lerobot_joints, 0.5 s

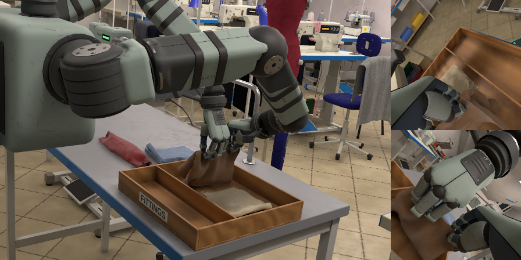R joints 106 13 21 71 -42 -34 -71, 545 -15 931, 1 35 -94, -1 94 35, 0, tips 14 36 103, 17 49 105, 3 47 105, -10 44 102. L joints 127 -8 30 91 5 -32 -69, 466 -14 932, -1 36 -93, 1 93 36, 0, tips 13 -34 104, 18 -47 105, 3 -46 104, -11 -43 103. Torso joints 747. Base. Camera -273 -920 1354, 58 75 -30, 80 -59 9
{"right_j1.pos": 106.1, "right_j2.pos": 13.4, "right_j3.pos": 20.8, "right_j4.pos": 71.3, "right_j5.pos": -42.3, "right_j6.pos": -34.5, "right_j7.pos": -71.4, "right_grip.pos": 0, "right_thumb_x.pos": 13.5, "right_thumb_y.pos": 36.3, "right_thumb_z.pos": 102.7, "right_index_x.pos": 17.2, "right_index_y.pos": 48.7, "right_index_z.pos": 105.0, "right_middle_x.pos": 2.9, "right_middle_y.pos": 47.5, "right_middle_z.pos": 104.7, "right_ring_x.pos": -10.4, "right_ring_y.pos": 43.6, "right_ring_z.pos": 102.4, "left_j1.pos": 127.1, "left_j2.pos": -8.0, "left_j3.pos": 30.0, "left_j4.pos": 90.6, "left_j5.pos": 5.1, "left_j6.pos": -32.4, "left_j7.pos": -69.3, "left_grip.pos": 0, "left_thumb_x.pos": 12.9, "left_thumb_y.pos": -34.3, "left_thumb_z.pos": 103.6, "left_index_x.pos": 17.5, "left_index_y.pos": -46.9, "left_index_z.pos": 105.5, "left_middle_x.pos": 3.3, "left_middle_y.pos": -46.5, "left_middle_z.pos": 104.1, "left_ring_x.pos": -10.5, "left_ring_y.pos": -42.8, "left_ring_z.pos": 102.6, "t1.pos": 747.3, "forward.pos": 0.0, "left.pos": 0.0, "turn_left.pos": 0.0}

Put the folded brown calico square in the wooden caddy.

{"right_j1.pos": 103.3, "right_j2.pos": 16.6, "right_j3.pos": 19.4, "right_j4.pos": 69.3, "right_j5.pos": -44.7, "right_j6.pos": -36.7, "right_j7.pos": -73.5, "right_grip.pos": 0, "right_thumb_x.pos": 13.7, "right_thumb_y.pos": 42.0, "right_thumb_z.pos": 100.7, "right_index_x.pos": 17.3, "right_index_y.pos": 43.6, "right_index_z.pos": 103.6, "right_middle_x.pos": 3.2, "right_middle_y.pos": 45.2, "right_middle_z.pos": 103.7, "right_ring_x.pos": -10.4, "right_ring_y.pos": 43.0, "right_ring_z.pos": 102.3, "left_j1.pos": 123.5, "left_j2.pos": -13.0, "left_j3.pos": 31.1, "left_j4.pos": 85.3, "left_j5.pos": 6.3, "left_j6.pos": -32.4, "left_j7.pos": -66.9, "left_grip.pos": 0, "left_thumb_x.pos": 13.8, "left_thumb_y.pos": -43.2, "left_thumb_z.pos": 100.5, "left_index_x.pos": 17.1, "left_index_y.pos": -40.4, "left_index_z.pos": 103.2, "left_middle_x.pos": 3.5, "left_middle_y.pos": -45.5, "left_middle_z.pos": 103.4, "left_ring_x.pos": -10.8, "left_ring_y.pos": -43.0, "left_ring_z.pos": 102.6, "t1.pos": 747.3, "forward.pos": -0.1, "left.pos": -0.2, "turn_left.pos": 0.0}
